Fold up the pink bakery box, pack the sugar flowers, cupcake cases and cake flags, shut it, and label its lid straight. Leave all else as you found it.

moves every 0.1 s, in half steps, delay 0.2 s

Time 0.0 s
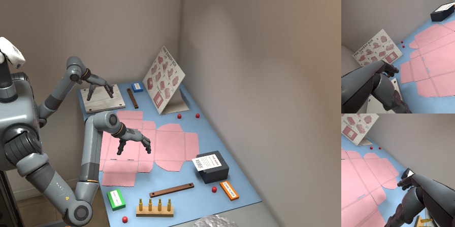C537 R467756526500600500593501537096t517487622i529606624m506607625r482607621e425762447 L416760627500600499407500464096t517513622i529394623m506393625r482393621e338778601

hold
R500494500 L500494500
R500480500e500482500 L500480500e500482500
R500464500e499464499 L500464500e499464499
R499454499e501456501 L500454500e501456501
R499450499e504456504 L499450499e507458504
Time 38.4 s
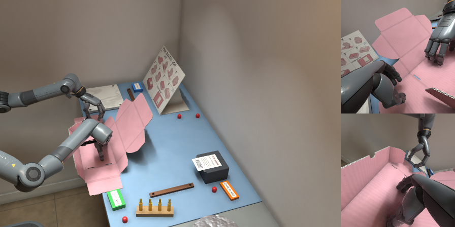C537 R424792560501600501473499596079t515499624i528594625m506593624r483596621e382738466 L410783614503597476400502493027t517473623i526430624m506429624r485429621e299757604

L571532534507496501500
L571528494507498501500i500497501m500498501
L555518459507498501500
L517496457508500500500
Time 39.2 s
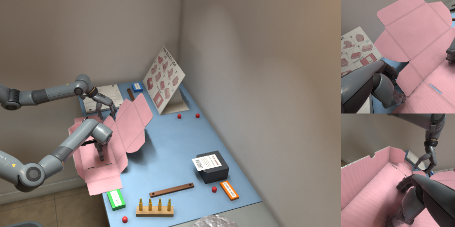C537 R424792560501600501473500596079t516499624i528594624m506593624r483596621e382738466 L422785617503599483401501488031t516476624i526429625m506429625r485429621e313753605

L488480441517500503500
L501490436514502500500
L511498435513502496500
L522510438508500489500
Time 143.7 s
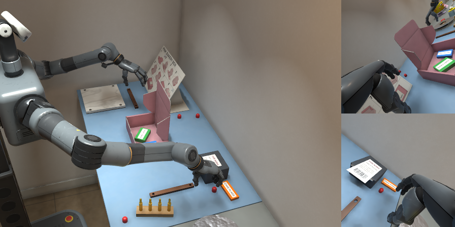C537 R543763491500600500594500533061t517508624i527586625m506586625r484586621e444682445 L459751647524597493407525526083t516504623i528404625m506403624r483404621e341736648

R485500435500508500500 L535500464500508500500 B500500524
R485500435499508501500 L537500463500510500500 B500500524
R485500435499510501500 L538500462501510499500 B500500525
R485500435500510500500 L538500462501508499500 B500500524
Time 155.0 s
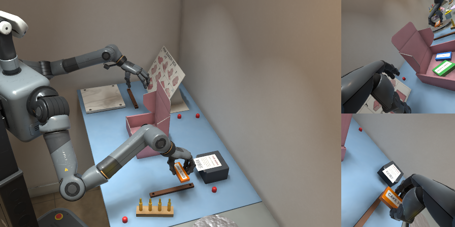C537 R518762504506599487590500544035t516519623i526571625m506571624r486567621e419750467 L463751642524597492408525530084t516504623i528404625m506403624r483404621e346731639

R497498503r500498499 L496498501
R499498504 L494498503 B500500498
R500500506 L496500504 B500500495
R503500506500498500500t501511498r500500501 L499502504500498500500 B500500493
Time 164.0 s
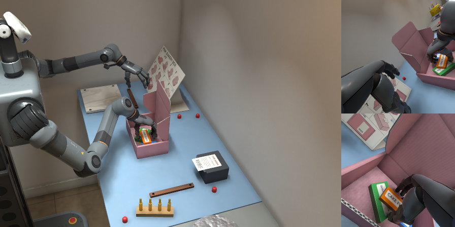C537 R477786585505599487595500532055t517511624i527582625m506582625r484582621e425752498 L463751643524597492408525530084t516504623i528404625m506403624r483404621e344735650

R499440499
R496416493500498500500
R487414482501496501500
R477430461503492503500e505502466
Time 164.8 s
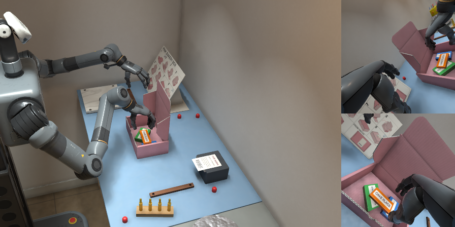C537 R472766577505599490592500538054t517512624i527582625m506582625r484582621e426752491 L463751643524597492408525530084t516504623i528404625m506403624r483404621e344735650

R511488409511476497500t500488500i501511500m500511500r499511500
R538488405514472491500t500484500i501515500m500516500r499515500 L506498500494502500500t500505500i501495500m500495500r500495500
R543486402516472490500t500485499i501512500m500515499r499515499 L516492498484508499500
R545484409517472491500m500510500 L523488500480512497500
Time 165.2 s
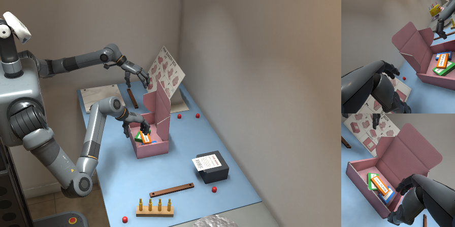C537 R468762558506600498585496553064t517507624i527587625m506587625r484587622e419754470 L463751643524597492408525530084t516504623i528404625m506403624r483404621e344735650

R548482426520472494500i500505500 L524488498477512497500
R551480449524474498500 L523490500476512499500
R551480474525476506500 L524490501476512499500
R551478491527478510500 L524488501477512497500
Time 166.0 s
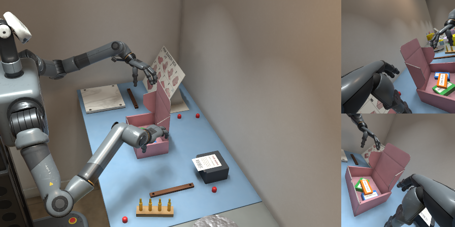C537 R490753538500593537558470576094t516492623i529602625m506602625r482602621e415744445 L473746641522587456415539535093t516509623i529399625m506398625r483399621e362734648

R547478518528480514500 L524490498477512497500
R547478518528480514500 L524490498477512497500
R547480518528480514500 L524490498477512497500
R548480520526480514500 L524490498476514499500
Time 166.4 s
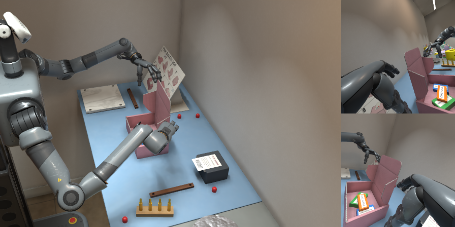C537 R498748542487584552551461576094t516492623i529602625m506602625r482602621e423743451 L478743640519579441418546535093t516509623i529399625m506398624r483399621e369733646

R548478520526480514500 L525490497476514499500
R548480520527480513500 L525490497477512497500
R548482520527482513500 L525492497477512497500
R535486515521486510500 L518494496482510499500
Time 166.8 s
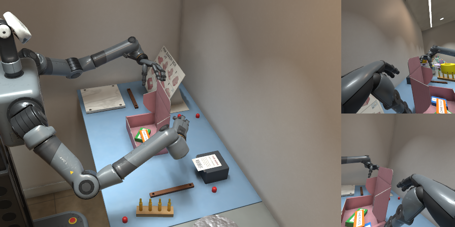C537 R509743546469570565544450575094t516492623i529602625m506602625r482602621e435740464 L483741639513566426422553534093t516509623i529399625m506398624r483399621e382727643

R516494507510494507500
hold
R496498499500500500500
L497498500
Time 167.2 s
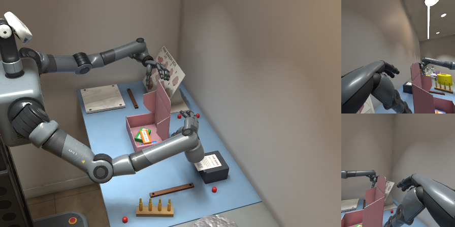C537 R516739550458557571540442571094t516492623i529602625m506602625r482602621e444733475 L487739638508556418425558532093t516509623i529399625m506398624r483399621e393719640

hold
R493502518500502497500 L507502482501500499500
R473500547501502493500 L510500445501500493500
R459498570503500491500 L514496418503500491500
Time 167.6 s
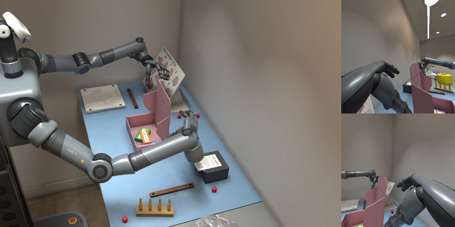C537 R515739550458557571540442571094t516492623i529602625m506602625r482602621e443734476 L487739638509557418425558532093t516509623i529399625m506398624r483399621e392720640

R458496579503500491500e486522517 L516496412503500491500
R464498574501500493500e490516516 L517498421501500493500
R472500560503500494500 L514500435500500494500
R471502536504500490500 L500502452503500489500
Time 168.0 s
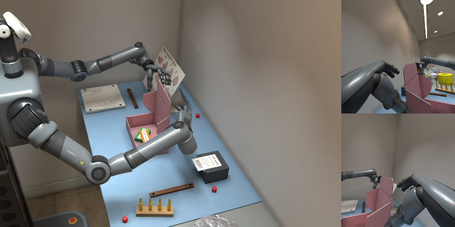C537 R509739563461558572537439570094t516492623i529602625m506602625r482602621e440738478 L489738623511558419429561534093t516509623i529399625m506398624r483399621e388730637

R462502507507500479500 L474502472507500479500e460536500
R453504488510500470500 L456504482510500473500
R452510483511500469500 L450510485511500469500t501499500
R453516485511500469500 L453516485510500467500
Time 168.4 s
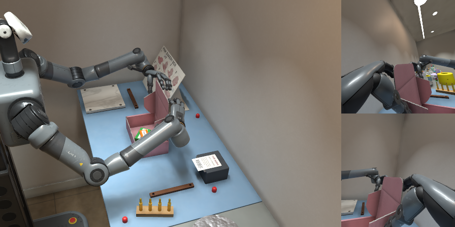C537 R502739572467559573531433568094t517492623i529602625m506602625r482602621e436743478 L489739612517559421435567536094t516509623i529399625m506398624r483399621e383737634

R457522486511500469500 L459522485510500467500t501499500
R460526486511500469500 L460524486510500467500
R462528487511500469500t501500500i500499500 L462526487511500469500
R460528486510498473500 L460528486510500473500
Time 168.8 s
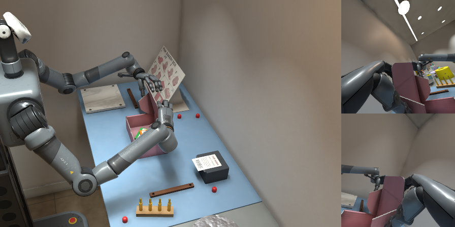C537 R492742568482559578513423562094t516492623i529602625m506602625r482602621e426751474 L479742609532559426452578541093t517508623i529399625m506398624r483399621e371746632

R460528483507498482500 L459526488507500482500
R459528482504500490500t501501500 L458528489504502490500
R460528480501500496500 L458530492t500499500
R460530480t500500501 L458530492t499500500
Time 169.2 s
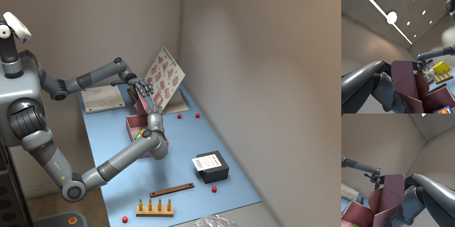C537 R484748565493557582497418557094t517492623i529601625m506602625r482602621e416757471 L471747607544556430468583547093t517508623i529399625m506398624r483399621e362753628

R462534482 L458532492
R472528486i500499500 L465526493506500503500t500501500
R487512493 L473514496517500511500
R501498487 L479508499527500518500e473480536
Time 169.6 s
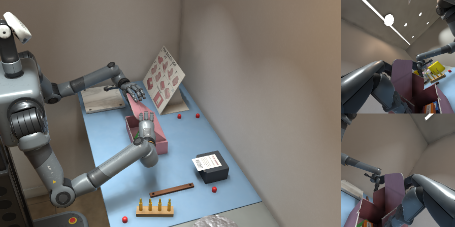C537 R475755561494556583496417556095t517491623i529602624m506602625r482602621e404760467 L460755605544557430470582548093t517508623i529398625m506398624r483399621e351757625

R513486470 L479510496530500521500
R515480456 L474520492527500518500
R517478449 L469536489524502515500
R512480459503506503500t500507500i499494500m500495500r501493500 L467548487523502514500i500503501
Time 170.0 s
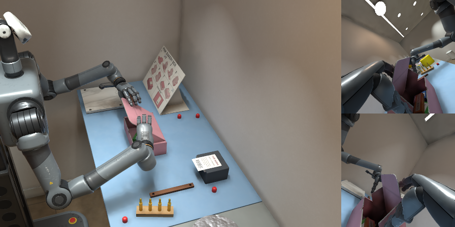C537 R475755558494556583496417556094t517492623i529601625m506602625r482602621e404760466 L456757605537572441461570560094t517509623i529397624m506398624r483399621e346754631

R504486482507516510500t500512500i499488500m500490500r501488500e472504486 L472554489521500513500
R497488494510526516500t500512500i499488500m500489500r501487500 L476560490520500514500
R496488496510528518500t500511500i499488500m500489500r501487500 L482562493520500514500
R497488494511528517500t500506500i500495500m500488500r501494500 L489548494516500510500
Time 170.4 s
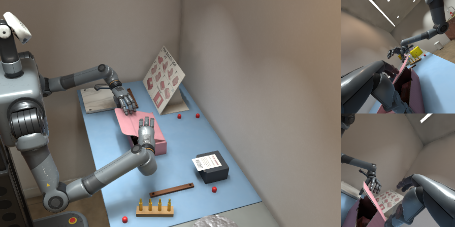C537 R477751549497554584502416554082t517498624i528595625m506598625r483596621e402759462 L449768603529584455455554571094t517509623i529398625m506398624r483399621e340752633

R497488494511528517500t500506500i500495500m500494500r501494500 L496522499
R496488496511528517500t499505500i500496500m500495500r500496500 L504488501
R494488497510528516500m500497500 L510452504
R494488497510528516500t500507500i500496500 L517428506
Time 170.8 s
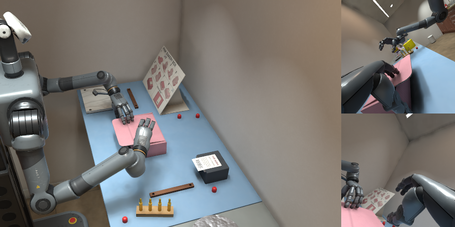C537 R477748548509547588524414544060t517508624i527585625m506584625r484584621e390761461 L446777602523590464452543576094t517509623i529399625m506398624r483399621e338752634

R496488496509530517500t500501500i500499500 L524422507
R497488497510530518500t501506499i500496499m500497499 L530426510
R497488497511528517500t500498500i500501500m500500499 L538430513
R497490497509522511500i500501500 L544436515i500499500
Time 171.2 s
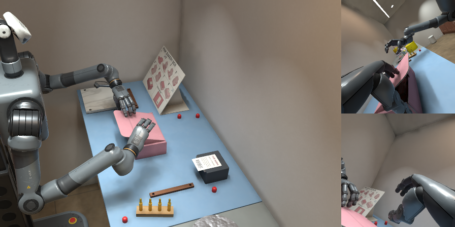C537 R476745548522543587543415531050t517514624i527580625m506581625r484581621e379762461 L449764603522591464452542577093t517509623i529399625m506398624r483399621e343749638

R499494499m500501500 L548440517
L538454513
L520478506
hold
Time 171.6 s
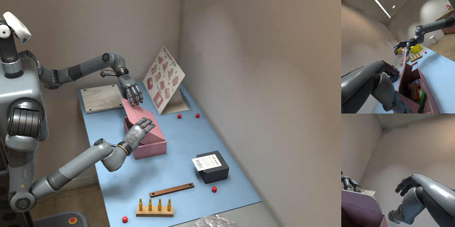C537 R476743547532540586554418518051t517513624i527581625m506581624r484581621e371762464 L458750607522591464452542577094t517509623i529398625m506398624r483399621e355744642

hold
hold
hold
hold
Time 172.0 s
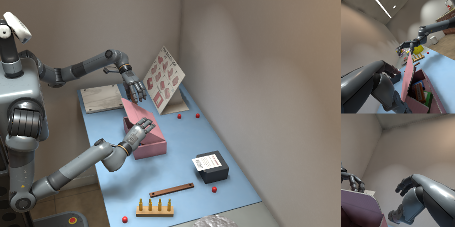C537 R476743547532540586554418518052t517513624i527581625m506581624r484581621e371762464 L461747607522591464452542577094t517509623i529398625m506398624r483399621e358743642

L501500499
L501500499
hold
hold
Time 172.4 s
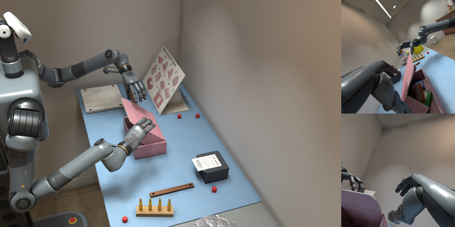C537 R476743547532540586554418518052t517513624i527581625m506581624r484581621e371762464 L461747607522591464452542577094t517509623i529398625m506398624r483399621e358743642

R463514497504502487500
R433526493504506476500
R450516493504506482500e450482482
Re505484458
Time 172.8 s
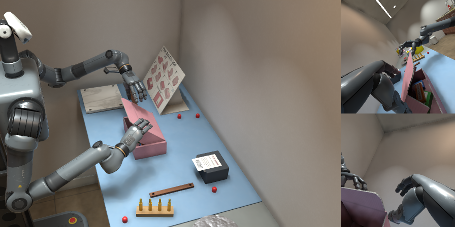C537 R470746546537536586547413516052t517513624i527581625m506581624r484581621e363760462 L461747607522591464451542577094t517509623i529398625m506398624r483399621e358743642

R500502500e529484445
Re529482448
Re528482455
R497498503499500499500t500503500i500498500m500498500r500498500e527484462
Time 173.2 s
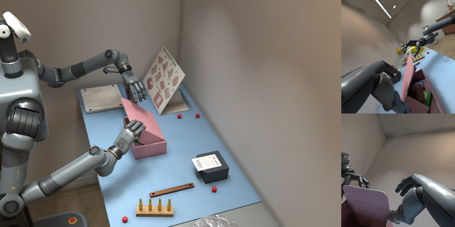C537 R468746546539534586545412514052t517513624i527581625m506581624r484581621e364757455 L461747607522591464452542577094t517509623i529398625m506398624r483399621e358743642

R486498534493512496500t500505500i500495500m500495500r500495500e544478453
R475496568489524494500t500505500e583468442
R472498577486530494500t500505500i500495500m500496500r500495500e602474460
R472498571483534494500t500504500i500495500m500496500r500495500e583498501
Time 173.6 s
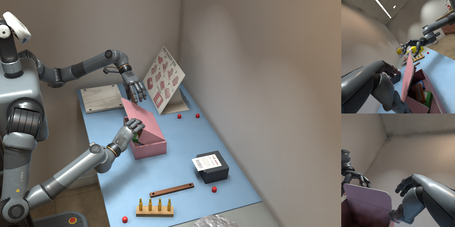C537 R465746553547537580544411515044t517516624i526577625m506577624r485577621e377751442 L461747607522591464452542577094t517509623i529398625m506398624r483399621e358743642

R472502565482534496500t500504500i500495500m500496500
R472500562483532494500t500504500i500495500m500496500r500496500
R473498564483532494500t500504500i500495500m500496500r500496500
R478498560484530496500t500504500i500495500m500496500r500496500
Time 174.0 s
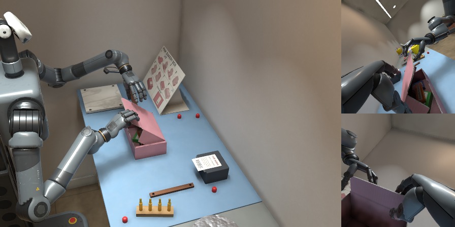C537 R461746566564543564544412514036t517520624i526572625m506573624r485573621e388753445 L461747607522591464451542577094t517509623i529398625m506398624r483399621e358743642

R487498538490518496500t500505500i500495500m500496500r500496500
R494500514496506499500t500505500i500495500m500496501r500496500
Rt500505500i500495500m500496501r500496500
Rt500505500i500495500m500495500r500496500
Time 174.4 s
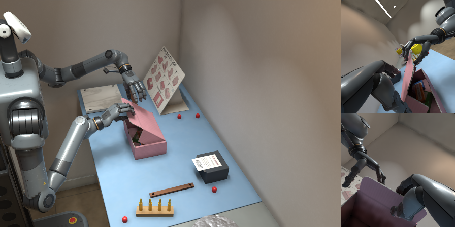C537 R457746576576546547544412515024t517526624i525565625m506568624r486567621e387762462 L461747607522591464452542577094t517509623i529398625m506398624r483399621e358743642

Rt500505500i500495500m500494500r500496500
Rt500505500i500495500m500494500r500496500
Rt500505500i500499500m500495500r500496500
Rt500505500i500501500m500494500r500496500
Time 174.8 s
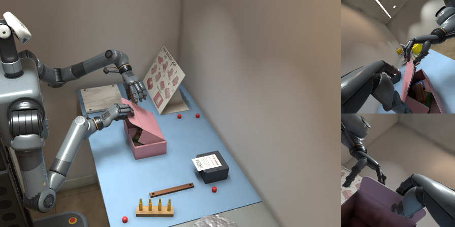C537 R457746575575546547544412515014t517531624i525561625m506562625r486563621e387762462 L461747607522591464452542577094t517509623i529398625m506398624r483399621e358743642

Rt500505500m500494500r500496500
Rt500506500m500494500r500496500
Rt500506500m500500499r500496500
Rt500504498i500497499m500498498r501494500
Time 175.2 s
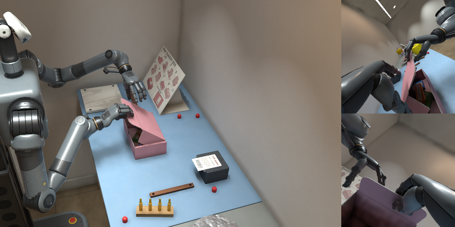C537 R457746576575546547544412515005t517537624i525561625m506556625r486558621e387762462 L461747607522591464452542577094t517509623i529398625m506398624r483399621e358743642

Rt502516493i499490497m500494497
Rt504526487i499484494m500489495r500496498
Rt504530484i499484493m500488494r500494497 L504498501t500501500i500499500m500498500r500498500
Rt504529485 L527484518t500504499i500495498m500495500r499494500
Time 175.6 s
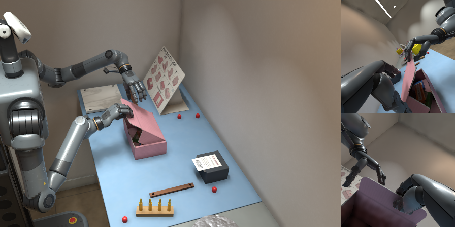C537 R457746576575546547544412515000t517541623i524556623m506555625r487555621e387762462 L461747607522591464452542577094t517509623i529398625m506398624r483399621e358743642

Rr500495498 L558472535501500501500t500504499m500495500
Rm500489495 L577494528507500504500
R503500500501500499500 L582528505513502507500
R507498501504500490500 L579554488516502510500
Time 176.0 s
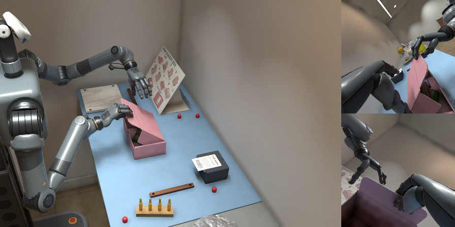C537 R457746576575546547544412515000t517542622i524555623m506555624r487555621e387762462 L470744612522591465451541577096t517512622i529397625m506394625r482393621e365740643

R514496503508500480500 L573562483518502510500
R511496503510500473500 L565562477524504510500
R506498503511500469500 L558558473528504511500
R506500503513500467500 L544546470531502508500
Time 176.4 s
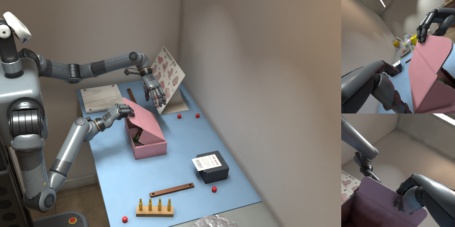C537 R460745576581534549532406511000t517542622i524556624m506555625r487554621e387762463 L488757609512597478451525583096t517512622i529397625m506393625r482393621e386732637

R506502503513500467500 L531534469533504507500
R507502501513500467500t505527486i499484492 L521524470534504505500
R509500503511500469500 L515520470535504504500
R506498503508500480500 L510524470534504505500
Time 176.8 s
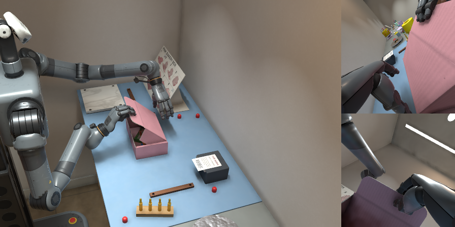C537 R461745577585513550512401504000t517542622i524557624m506555625r487555621e392762463 L495765604506600499452504588096t517513622i529397625m506393625r482393621e394728632

L504528470533504507500
L494534475524502504500
R499498499 L483536483513502501500i501495498
R497504500501500496500t504526487i499482493m500488494r500494497 L486526492i501494498
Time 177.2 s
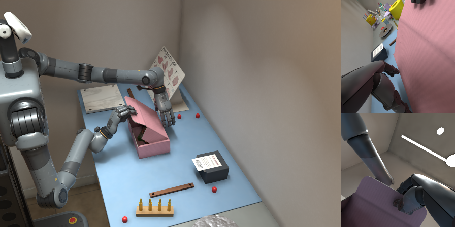C537 R462745577586501551501400500000t517542622i524558624m506555625r487555621e398761465 L496771599503597523455480587096t517513622i529398625m506393625r482393621e400725627

R499512501501500493500
R501518501 Li501494498
R507522501
R511526503
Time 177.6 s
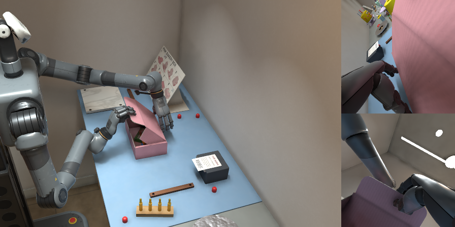C537 R461745577586498551498400500000t517543622i525558624m506555625r487555621e398761465 L494774598503596526455478586096t517513622i529394624m506393625r482393621e399727626

R516528504
R516524504t504527486i499483493m500489494r500496498
R517520503 L497506494
hold
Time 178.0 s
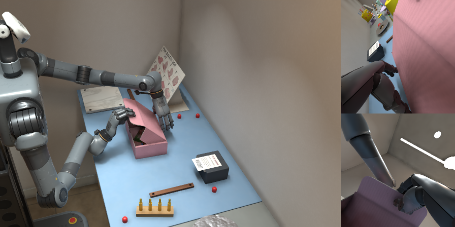C537 R461748577586497551497400499000t517544622i525558624m506556625r487556621e399761465 L495774599503596527454478586096t517513622i529393623m506393625r482393621e399727626

L496506493
R514516503 Li500498499
B492500499
B478500499
B467500500
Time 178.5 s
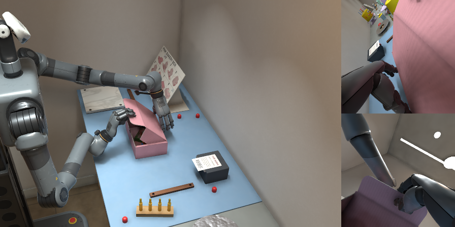C537 R461748577586496551496400499000t517545621i525559625m506557625r487557621e399761466 L495774598503596527453478586096t517513622i529393623m506393625r482393621e399727626

L479504490 B467500500
Rt504524487r500495498 B478500500
Li500499499
hold
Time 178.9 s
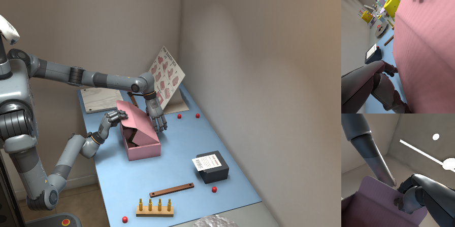C537 R450748573586496551496400499000t517546621i525559625m506557625r487557621e388761461 L484774594503596526453478585096t517513622i529393623m506393625r482393621e388728622

hold
hold
hold
hold
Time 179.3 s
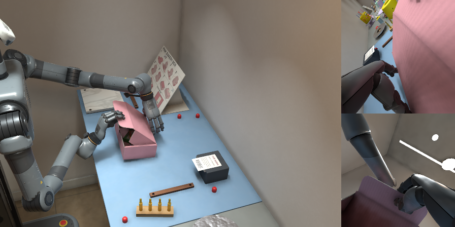C537 R449748572586497551497400499000t517546621i525559625m506558625r486558621e386761461 L483774593503596526453478586096t517513622i529394623m506393625r482393621e386727621

Li500499499
hold
hold
hold
